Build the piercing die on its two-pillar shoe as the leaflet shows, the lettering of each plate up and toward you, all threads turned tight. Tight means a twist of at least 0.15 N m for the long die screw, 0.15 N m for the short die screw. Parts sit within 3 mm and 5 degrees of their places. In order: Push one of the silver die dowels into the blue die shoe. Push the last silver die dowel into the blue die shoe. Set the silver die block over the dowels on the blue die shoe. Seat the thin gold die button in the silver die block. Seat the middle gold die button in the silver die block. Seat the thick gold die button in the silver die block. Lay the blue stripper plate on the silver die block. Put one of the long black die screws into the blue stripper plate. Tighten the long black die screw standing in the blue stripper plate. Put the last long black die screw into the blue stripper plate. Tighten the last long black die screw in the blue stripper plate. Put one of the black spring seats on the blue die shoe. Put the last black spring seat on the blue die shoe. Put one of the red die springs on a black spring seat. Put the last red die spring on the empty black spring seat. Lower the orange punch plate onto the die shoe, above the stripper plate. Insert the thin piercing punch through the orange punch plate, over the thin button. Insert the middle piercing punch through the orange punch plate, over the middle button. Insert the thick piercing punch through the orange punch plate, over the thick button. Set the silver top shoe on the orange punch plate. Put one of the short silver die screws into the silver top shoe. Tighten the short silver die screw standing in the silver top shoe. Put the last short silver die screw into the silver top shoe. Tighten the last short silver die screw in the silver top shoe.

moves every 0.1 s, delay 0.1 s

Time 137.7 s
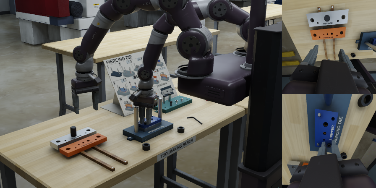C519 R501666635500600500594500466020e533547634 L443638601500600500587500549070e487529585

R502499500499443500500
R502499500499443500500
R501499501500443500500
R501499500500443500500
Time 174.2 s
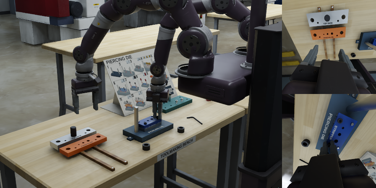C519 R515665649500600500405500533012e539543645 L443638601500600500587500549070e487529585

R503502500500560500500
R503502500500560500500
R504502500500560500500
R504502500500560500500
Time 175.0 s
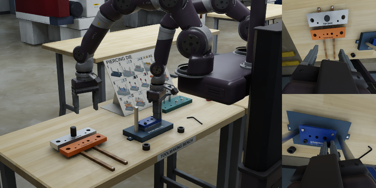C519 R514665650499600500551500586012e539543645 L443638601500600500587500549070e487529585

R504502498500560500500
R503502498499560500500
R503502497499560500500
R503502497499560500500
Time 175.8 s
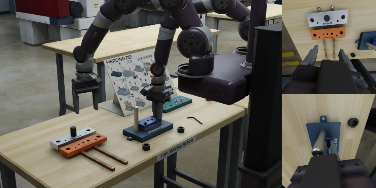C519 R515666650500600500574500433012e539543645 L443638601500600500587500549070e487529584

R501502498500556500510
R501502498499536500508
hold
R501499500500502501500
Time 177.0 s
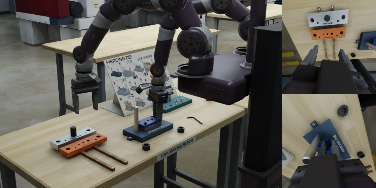C519 R515666649500600500551500414020e539543645 L443638601500600500587500549070e487529584

R501499500500440500500
R501499500500440500500
R501499500500441500500
R502499500500441500500
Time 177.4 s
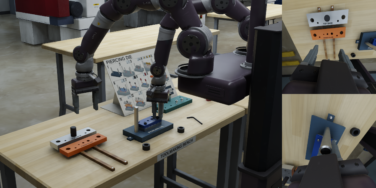C519 R515666649500600500599500486020e539543645 L443638601500600500587500549070e487529584

R502499500500440500500
R501499500499440500500
R501499500499441500500
R501499500500441500500
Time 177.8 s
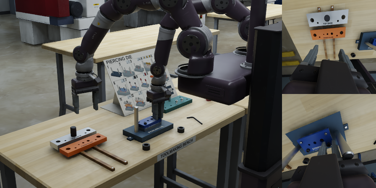C519 R515666649500600500574500567020e539543645 L443638601500600500587500549070e487529585

R501499500500440500500
R502499500500440500500
R502500500500441500500
R501500500500441500500
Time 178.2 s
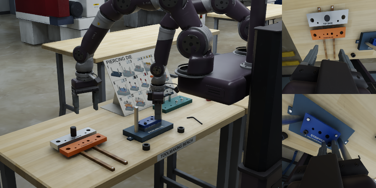C519 R515666649500600500494500600020e539543645 L443638601500600500587500549070e487529584

R501499500500441500500
R501499500500441501500
R501499500500440501500
R502499500500440500500
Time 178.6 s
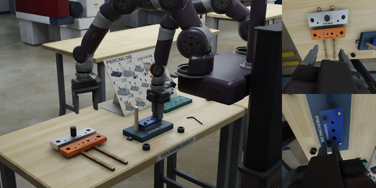C519 R515666649500600500419500559020e539543645 L443638601500600500587500549070e487529584

R502499500500441500500
R501499500500441500500
R501499500500441500500
R501499500500441500500
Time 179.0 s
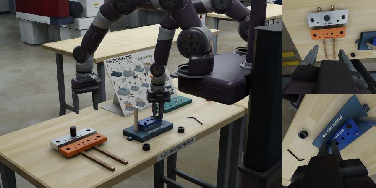C519 R515666649500600500403500475020e539543645 L443638601500600500587500549070e487529584

R501499500500440501500
R502499500500444501480
R502499500500465500500
hold
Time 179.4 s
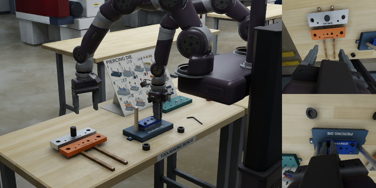C519 R515666649500600500453500412012e539543645 L443638601500600500587500549070e487529584

hold
R502499500500504500500
R502499500500525500500
R502499500500547500500
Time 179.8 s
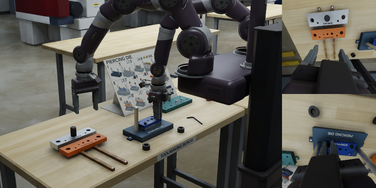C519 R515666649500600500451500413012e539543645 L443638601500600500587500549070e487529584

R502499500500557500500
R502499501500559500500
R502499501500559500500
R502499501500559500500
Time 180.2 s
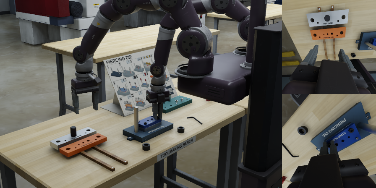C519 R515666649500600500402500479012e539543645 L443638601500600500587500549070e487529584

R503499501500559500500
R503499501500560500500
R503499501500560499500
R504499501500559499500
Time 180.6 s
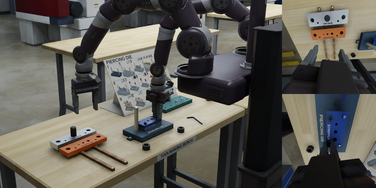C519 R515666649499600500415499553012e539543645 L443638601500600500587500549070e487529585

R504499500500559499500
R504499500500559499500
R504499500500559499500
R504499500500560499500
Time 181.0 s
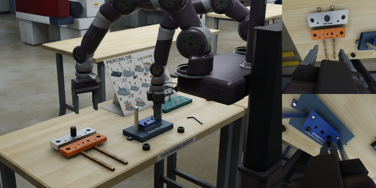C519 R515666649499600500498500600012e539543645 L443638601500600500587500549070e487529585

R504499499500559500500
R504499499500559500500
R504499499500559499500
R504499499499559499500
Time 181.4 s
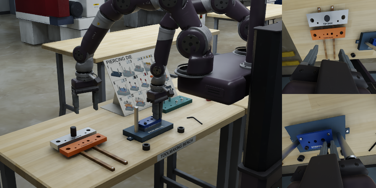C519 R515666650499600500577500564012e539543645 L443638601500600500587500549070e487529584

R504499499499559500500
R503499499500560500500
R503499499500560500500
R503499498500559500500
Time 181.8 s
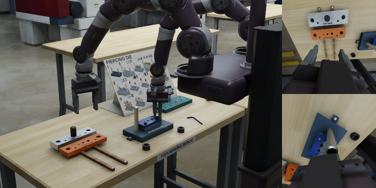C519 R515666650500600500598500481012e539543645 L443638601500600500587500549070e487529584

R503499499500559500500
R502499499500559500500
R502499499500559500500
R502499499500555500510
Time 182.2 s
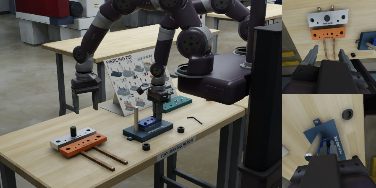C519 R515666650500600500548500412012e539543645 L443638601500600500587500549070e487529584

R502499499500535500508
R501499500500513501500
R501499500
hold
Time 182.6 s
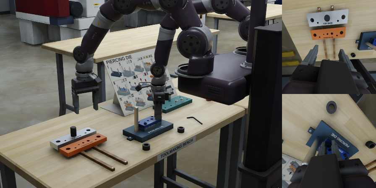C519 R515666649500600500507500400020e539543645 L443638601500600500587500549070e487529584

hold
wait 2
R501499500500475500500
R501499500500451500500
R501499500500442500500
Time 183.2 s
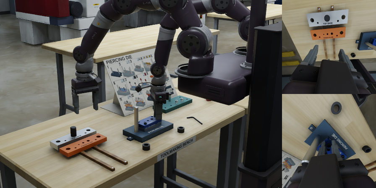C519 R515666649500600500532500405020e539543645 L443638601500600500587500549070e487529584

R501500500500441500500
R501500500500440500500
R501499500500440500500
R502499500500441500500
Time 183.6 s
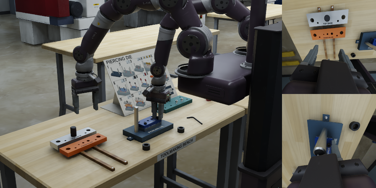C519 R515666649500600500593500464020e539543645 L443638601500600500587500549070e487529584

R502499500500441500500
R502499500500440500500
R501499500500440500500
R501499500500441500500
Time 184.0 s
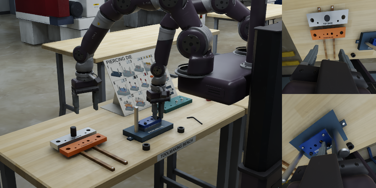C519 R515666649499600500587500550020e539543645 L443638601500600500587500549070e487529585

R501499500500441500500
R501499500500441500500
R502500500500441500500
R502500500500440500500
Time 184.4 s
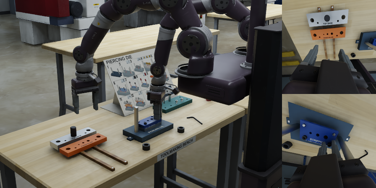C519 R515666649499600500517500599020e539543645 L443638601500600500587500549070e487529585

R501499501500440500500
R501499501500441500500
R501499500500441500500
R502499499500440500500
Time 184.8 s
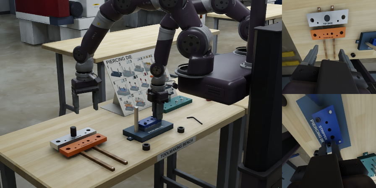C519 R515666650500600500434500575020e539543645 L443638601500600500587500549070e487529584

R502499500500440500500
R501499500500441500500
R501499500500441501500
R501500500500441501500
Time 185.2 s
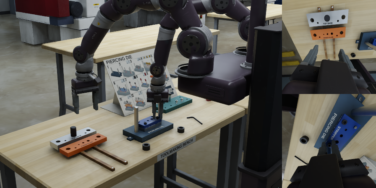C519 R515666649500600500400500496020e539544645 L443638601500600500587500549070e487529584

R502500500500441500500
R502499500500440500500
R501499500500444500480
R501499500500466501500
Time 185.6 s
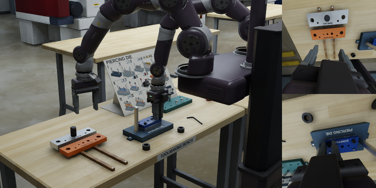C519 R515666649500600500439500420020e539544645 L443638601500600500587500549070e487529584

R501499500500488501500
R502499500500498500500
R502499500500504500500
R501499500500525500500
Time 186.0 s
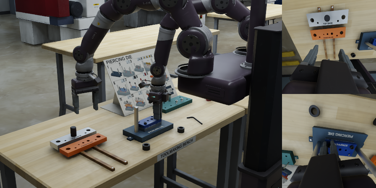C519 R515666649500600500456500410012e539544645 L443638601500600500587500549070e487529584

R501499500500547500500
R502499500500557500500
R502499500500559500500
R502499501500559500500
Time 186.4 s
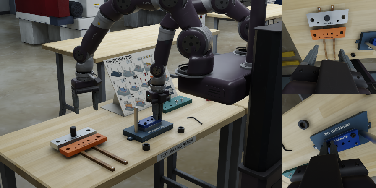C519 R515666649500600500409500458012e539544645 L443638601500600500587500549070e487529584

R502499501500559500500
R502499501500560500500
R503499501500560500500
R503499501500559500500
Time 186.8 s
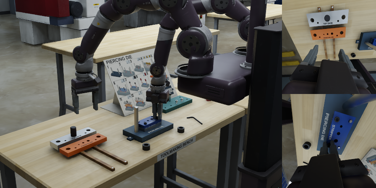C519 R515666649500600500410500544012e539544645 L443638601500600500587500549070e487529584

R503499501500559500500
R503499500500559499500
R503499500500559499500
R503499500500559499500
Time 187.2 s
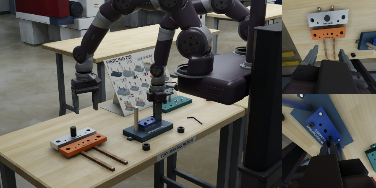C519 R515666649500600500476500597012e539544645 L443638601500600500587500549070e487529585

R504499500500560500500
R504499500500560500500
R504499499500559499500
R503499499500559499500
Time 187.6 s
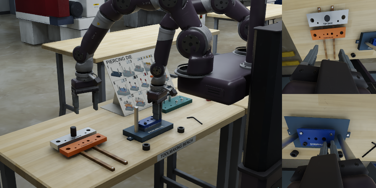C519 R515666650499600500561500579012e539544645 L443638601500600500587500549070e487529585

R503499499500559500500
R503499499500559500500
R503499499499559500500
R503499499499560500500
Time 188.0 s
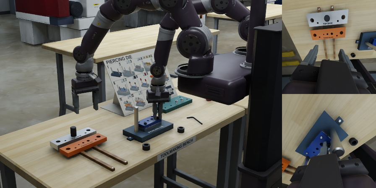C519 R515666650500600500600500504012e539544645 L443638601500600500587500549070e487529584

R502499499500560500500
R502499499500559500500
R502499499500559500500
R502499499500559500500
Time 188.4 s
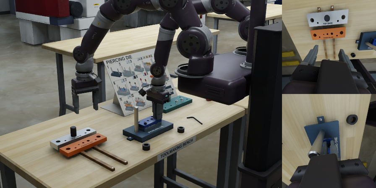C519 R515666650500600500566500425012e539544645 L443638601500600500587500549070e487529584

R502499499500555500510
R502499499500535500508
R501499500
hold
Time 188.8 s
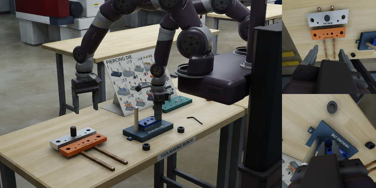C519 R515666649500600500508500400020e539544645 L443638601500600500587500549070e487529584

R501499500500500500500
hold
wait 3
R501499500500475500500
R501499500500451500500
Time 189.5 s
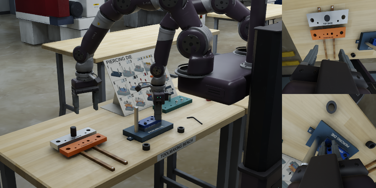C519 R515666649500600500507500400020e539544645 L443638601500600500587500549070e487529584

R502499500500441500500
R502499500499441500500
R501499500499441500500
R501500501500440500500
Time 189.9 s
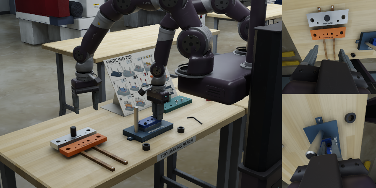C519 R515666649500600500576500435020e539544645 L443638601500600500587500549070e487529584

R501500500500440501500
R502499500500441500500
R502499500500441500500
R501499500500440500500
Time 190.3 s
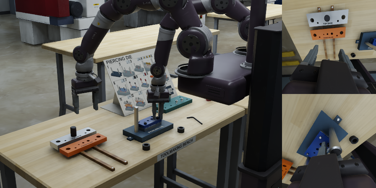C519 R515666649500600500598500518020e539544645 L443638601500600500587500549070e487529585

R501499500500440500500
R501499500500441500500
R501499500500441500500
R502499500500441500500
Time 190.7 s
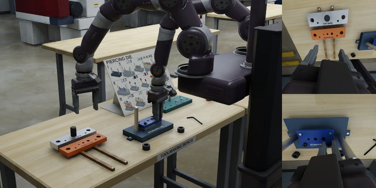C519 R515666649500600500548500588020e539544645 L443638601500600500587500549070e487529585

R502500500500441500500
R501500500500440500500
R501499500500440500500
R501499500500441500500
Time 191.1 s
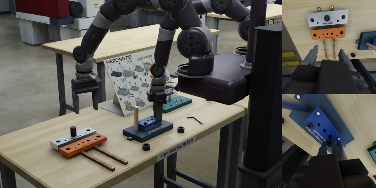C519 R515667649500600500462500593020e539544645 L443638601500600500587500549070e487529584

R501499500500441500500
R502499500500440500500
R502499500500440500500
R501499500500441500500
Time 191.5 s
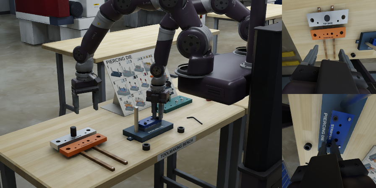C519 R515666649500600500404500529020e539544645 L443638601500600500587500549070e487529584

R501499500500441500500
R501499500500441501500
R501499500500441501500
R502499501500445500480
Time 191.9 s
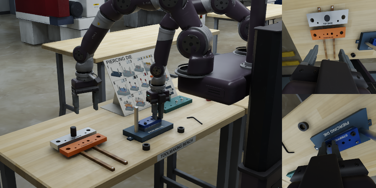C519 R515666649500600500417500444020e539544645 L443638601500600500587500549070e487529584

R502500500500465500500
R502500500500487500500
hold
R501500500500504500500
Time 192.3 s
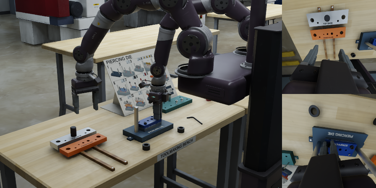C519 R515666649500600500457500410012e539544645 L443638601500600500587500549070e487529585

R501500500500525500500
R502500500500547500500
R502500500500558500500
R502500500500560500500
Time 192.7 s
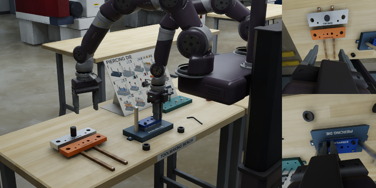C519 R515666649500600500428500430012e539544645 L443638601500600500587500549070e487529585

R502500501500560500500
R502500501500559500500
R502500501500559500500
R503500501500559500500
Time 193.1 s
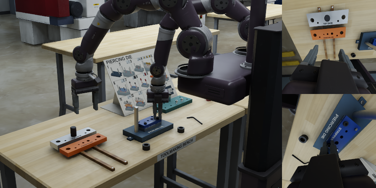C519 R515666649500600500401500512012e539544645 L443638601500600500587500549070e487529585

R503500501500559500500
R503500501500559500500
R503500500500560499500
R503500500500560499500
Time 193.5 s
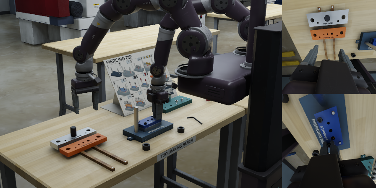C519 R515666649499600500446500584012e539544645 L443638601500600500587500549070e487529585

R503500500500559499500
R504500500500559500500
R504500500500559500500
R504500499500559499500
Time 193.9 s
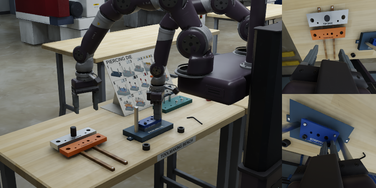C519 R515666650499600500531500595012e539544645 L443638601500600500587500549070e487529585

R503500499500559499500
R503500499500560500500
R503500499500560500500
R503500499499559500500
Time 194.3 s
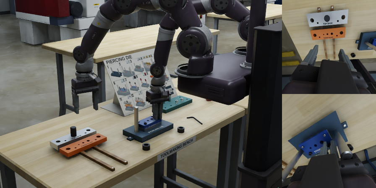C519 R515666650500600501593500536012e539544645 L443638601500600500587500549070e487529585

R503500499499559500500
R502500499500559500500
R502500499500559500500
R502500499500559500500
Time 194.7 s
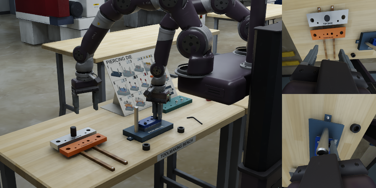C519 R515667650500600500587500450012e539544645 L443638601500600500587500549070e487529584

R502500499500560500500
R502499499500556500510
R502499499500535500508
hold
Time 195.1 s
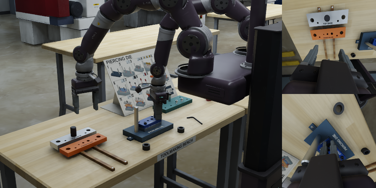C519 R515667649500600500518500402014e539544645 L443638601500600500587500549070e487529584

R501499500
hold
hold
R501500500500475500500
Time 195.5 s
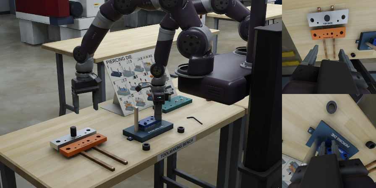C519 R515667649500600500508500400020e539544645 L443638601500600500587500549070e487529584

R501500500500451500500
R501499500500442500500
R501499500500441500500
R501499500499440500500
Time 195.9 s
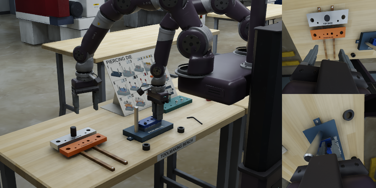C519 R515667649500600500569500427020e539544645 L443638601500600500587500549070e487529584

R501499500499440500500
R501499501500441500500
R501499500500441500500
R501499500500440500500
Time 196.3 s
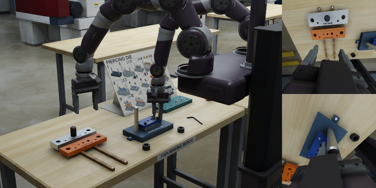C519 R515667650500600500600500507020e539544645 L443638601500600500587500549070e487529585

R502500500500440500500
R502500500500441500500
R501499500499441500500
R501499500499441500500
